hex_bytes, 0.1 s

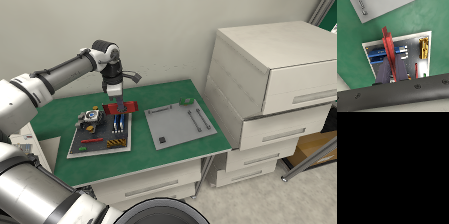R -194 450 470, -1 100 0, 19 0 -98, 12. Base. Camera 596, 0 72 69, 100 0 0

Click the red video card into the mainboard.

6BF8A4806807803813FFF800800800
